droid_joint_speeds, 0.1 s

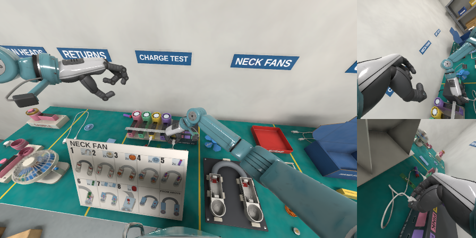R joints 52 6 -51 66 64 -67 -47, 500 29 56, 0 1 -100, 9 100 1, 11, tips 15 31 125, 22 57 125, 4 57 125. L joints 119 75 -102 122 116 -30 -16, 459 180 402, 29 -41 -87, -50 70 -50, 19, tips 17 -23 107, 17 -71 107, 7 -43 74. Torso joints 347. Base. Head 0 46. Camera 135 0 604, 70 0 -72, 0 -100 0

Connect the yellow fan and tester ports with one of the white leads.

[0.06, -0.06, 0.02, -0.17, 0.04, 0.01, -0.10, 0.99, 0.000, 0.000, 0.000, 0.000, 0.000, 0.000, 0.000, 0.000, 0.000, -0.01, -0.01, 0.00, -0.01, 0.01, 0.00, -0.01, 0.80, 0.000, 0.000, 0.000, 0.000, 0.000, 0.000, 0.000, 0.000, 0.000, 0.000, -0.003, 0.001, 0.01, 0.00, 0.00]
